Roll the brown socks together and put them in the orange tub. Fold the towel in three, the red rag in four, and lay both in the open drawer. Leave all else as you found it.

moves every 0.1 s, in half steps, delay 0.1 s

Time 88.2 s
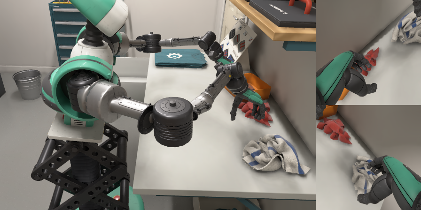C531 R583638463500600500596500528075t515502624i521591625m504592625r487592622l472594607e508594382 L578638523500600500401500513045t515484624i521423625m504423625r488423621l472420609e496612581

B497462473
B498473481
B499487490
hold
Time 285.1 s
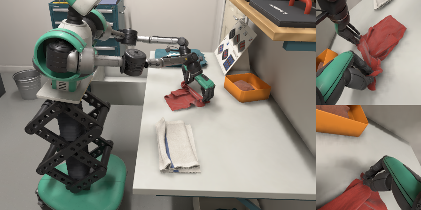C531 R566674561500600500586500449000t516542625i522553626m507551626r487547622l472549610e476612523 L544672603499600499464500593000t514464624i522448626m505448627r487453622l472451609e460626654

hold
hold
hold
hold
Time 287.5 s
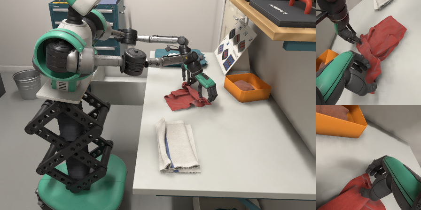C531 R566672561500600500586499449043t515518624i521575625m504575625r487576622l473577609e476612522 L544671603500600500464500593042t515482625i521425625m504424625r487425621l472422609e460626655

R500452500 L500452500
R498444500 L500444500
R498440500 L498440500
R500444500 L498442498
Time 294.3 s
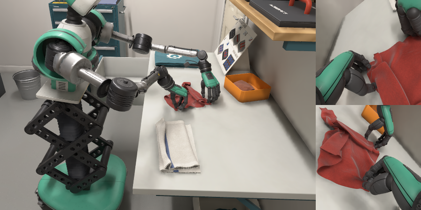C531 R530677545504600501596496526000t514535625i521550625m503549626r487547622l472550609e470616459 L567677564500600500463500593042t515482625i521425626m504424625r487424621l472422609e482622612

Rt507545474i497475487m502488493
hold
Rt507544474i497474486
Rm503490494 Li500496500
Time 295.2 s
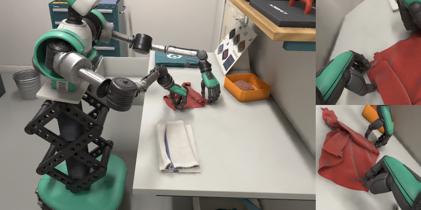C531 R528675544501600500596498526000t515538624i521550626m503546624r487547622l472549609e470616459 L567677564500600500463500593042t515482625i521424625m504425625r487424621l472422609e482622612

R468486491500494502500 Li501498501
R464490491500492502500
R460494491500492500500e485490476 Li501499501
R462498491500494500500
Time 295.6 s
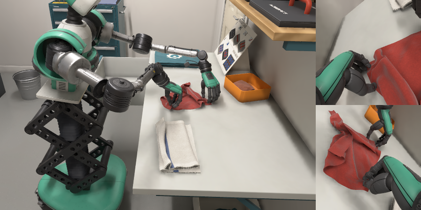C531 R522672542501600500596499529000t515538624i521550626m503546624r487547622l472549609e468614455 L567677564500600500463500593042t515482625i521424625m504425625r487424621l472422609e482622612

R476498493500496502500
R492500498500498502500 Li500499500
hold
hold
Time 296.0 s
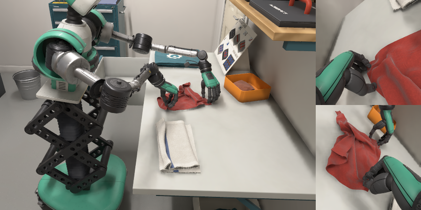C531 R517672541500600500595500533000t515538624i521550626m503546624r487547622l472549609e466613452 L567677564500600500462500593042t515482625i522424626m504424626r487424621l472422609e482621612

R500500500 Li499499500
hold
L498500502i499500500
L498482502m501499500
L494476498500500500500e501494522
L484484494496502498500
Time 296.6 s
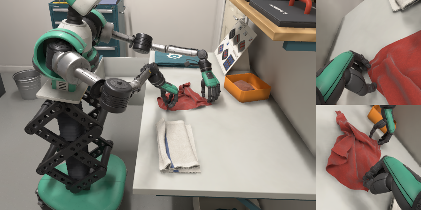C531 R517672541500600500595500533000t515538624i521550626m503546624r487547622l472549609e466613452 L566676564499600501463499593043t515482625i520424625m504424626r487424621l472422609e482621613

L480508495496504498500i501501500m500501500
L488526496m499501500
L496526498498500500500
hold
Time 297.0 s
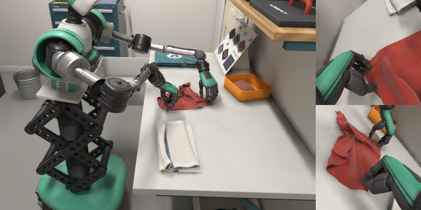C531 R517672541500600500595500533000t515538624i521550626m503546624r487547622l472549609e466613452 L564677563501600499464501593042t515482625i521425625m504425625r487424621l472422609e480623617

hold
hold
hold
Lt501495500i500505500m500505500r500505500l500504500
hold
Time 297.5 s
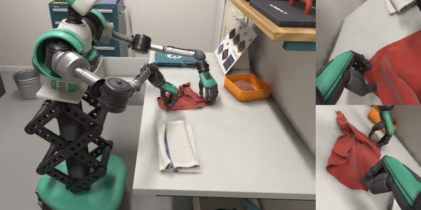C531 R517672541500600500595500533000t515538624i521550626m503546624r487547622l472549609e466613452 L564677563501600499464502593042t514482624i521425625m504425625r487425621l472422609e480624617

Li500505500m500505500l500504500
Lt501495500i500505500m500505500r500505500l500504500
Lt501495500i500505500m500505500l500505500
Li500505500m500505500r500505500l500505500
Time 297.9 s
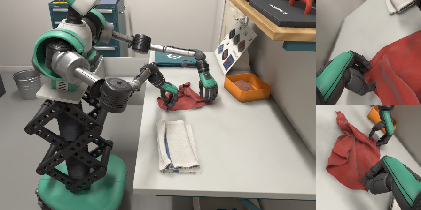C531 R517672541500600500595500533000t515538624i521550626m503546624r487547622l472549609e466613452 L564677563501600499464502593032t514479624i521431626m504432625r487431621l472428609e480624617

Lt501495500i500505500m500505500r500505500l500505500
Lt501495500i500505500m500505500l500505500
Lt500494500i500506500m500505500r500505500l500506500
Lt500494500i500506500m500505500r500505500l500506500
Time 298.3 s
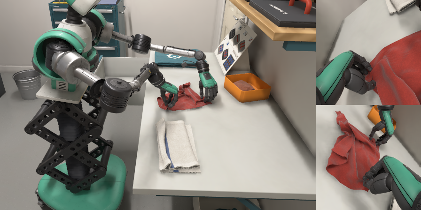C531 R517672541500600500595500533000t515538624i521550626m503546624r487547622l472549609e466613452 L564677563501600499464502593023t515476625i521437626m504438625r487437621l472434610e480624617

Lt500494500i500506500m500505500r500505500l500506500
Lt501494500i500506500m500505500r500505500l501506500
Lt501493500i500506500m500505500r500505500l501506500
Lt501493500i500507500m500505500r500505500l500506500
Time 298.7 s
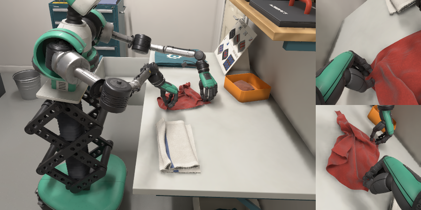C531 R517672541500600500595500533000t515538624i521550626m503546624r487547622l472549609e466613452 L564677563501600498464502593012t514470625i521444626m504444625r487443621l472442610e480624617

Lt501493500i500507499m500505500r500505500l500506500
Lt501492499i500507498m500505500r500505500l500506500
L500510500t500492500m500506500r500505500
Lt501489497i499505498m500503499r500505500l500503499
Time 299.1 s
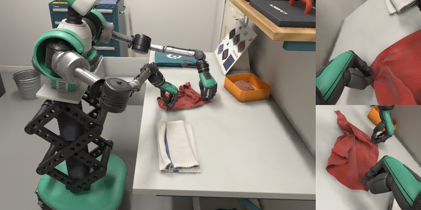C531 R517672541500600500595500533000t515538624i521550626m503546624r487547622l472549609e466613452 L564677563501600498464502593001t515465625i522451625m504449626r487449622l472449610e480624617

Lt503472488i498514494m501507496
Lt506457477i496522489m502512493
Lt507453472i498526486m502514492
Lt508453473m502513493
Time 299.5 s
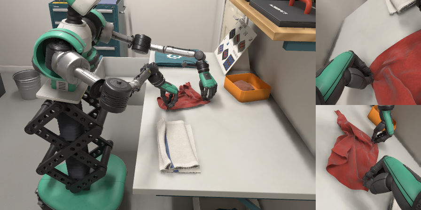C531 R517672541500600500595500533000t515538624i521551626m503546624r487547622l472549609e466613452 L564677562501600498464502593000t514463625i519452625m502452625r487453622l472451609e480624617

R502496500 L498498502
R502490500 L496478502
R500480498 L496458502
R498470498 L494442502m501514492
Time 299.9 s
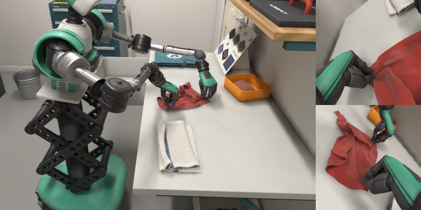C531 R517671541500600500595500532000t515538624i521551626m503546624r487547622l472549609e466613452 L563675563500600498464502593000t516462625i521451625m505450626r487453622l472451609e480624618

R500460494500498500500 L492438504500498500500
R500450492500496500500 L490434506502494500500
R502440492500496500500 L492432508502492502500
R500434490498496500500 L490430508502490502500m502513493
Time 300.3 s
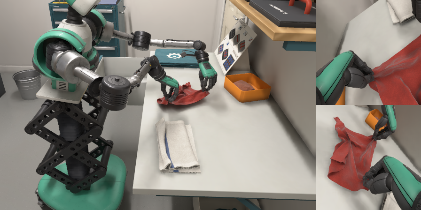C531 R517662540500600500594500534000t515538624i521551626m503546624r487547622l472549609e466610450 L562662564501600499461501592000t515462625i521452625m503451625r487453622l472451609e480621623

R500446492500496500500e498470490 L492444506
R500472496 L496470504500496500500
hold
Lm501514492
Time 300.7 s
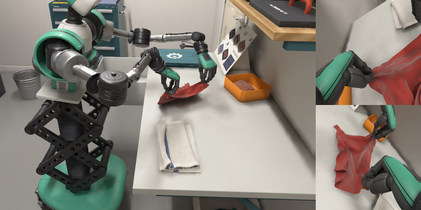C531 R517653539500600500593500536000t515538624i521551626m503546624r487547622l472549609e465604448 L560653565500600500458500591000t516461625i521452625m504451626r487453622l472451609e480618627

hold
L498500500
hold
R498500502
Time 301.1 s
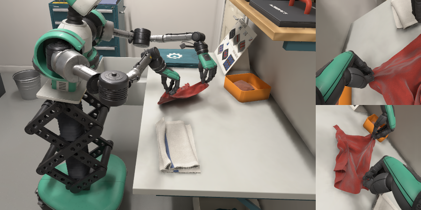C531 R517653539500600500593500536000t515538624i521551626m503546624r487547622l472549609e465604448 L560653565500600500458500591000t516461625i521452625m503451626r487453622l472451609e480618627

R498500502
hold
hold
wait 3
R502470514494500496500 L501470520496500496500e497486522
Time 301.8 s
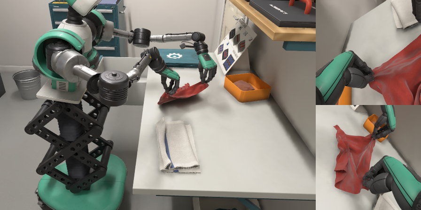C531 R517653539500600500593500536000t515538624i521551626m503546624r487547622l472549609e465605448 L560653565500600500458500591000t516461625i521452625m503451626r487453622l472451609e480618627

R505440528490498494500 L501440540492498494500
R505422540490498492500 L502422552490498492500
R505426538490498492500 L500426550488498492500
R509424532490498492500 L503424546488498492500
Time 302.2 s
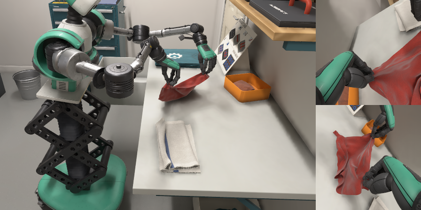C531 R518641544504600495593498537000t515538624i521551626m503546624r487547622l472549609e470600454 L561642573504600495457507590000t516461625i521452625m503451626r487453622l472451609e479615633

R511424526488498492500 L505422542488498492500
R511422522488498490500e519452541 L507420536488492492500
R513420518486498486500e513448534 L507418530484486491500
R514416512486498484500e509448534 L509416526482484489500
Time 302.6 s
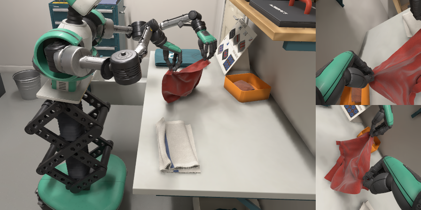C531 R520628549510599487592496538000t515538624i521551626m503546624r487547622l472549609e474592462 L562628580510599487455516588000t516461625i521451625m503451626r487453622l472451609e477612639

R514414510484498485500e505448530 L509414524482484489500
R516416508484498487500 L511414520482482489500
R514422506486498486500 L509420518484484491500
R510450502 L506450512490490494500
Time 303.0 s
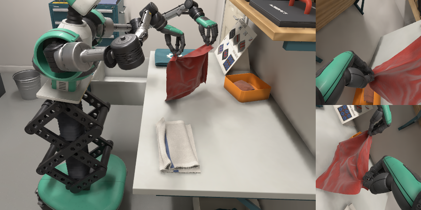C531 R524608551521595475591490540000t515538624i521551626m503546624r487547622l472549609e476581469 L565608585521595475446533577000t516461625i521451625m503451626r487453622l472451609e475609643

L502480506
R502498498
R500500500
hold
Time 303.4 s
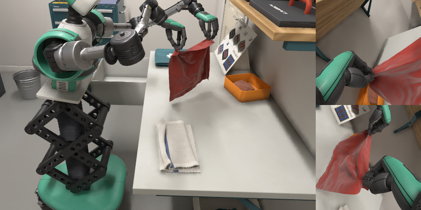C531 R525604551523594473591489541000t515538624i521551626m503546624r487547622l472549609e476578471 L565603586523593473444536575000t516461625i521451625m503451626r487453622l472451609e475607644

hold
hold
hold
hold
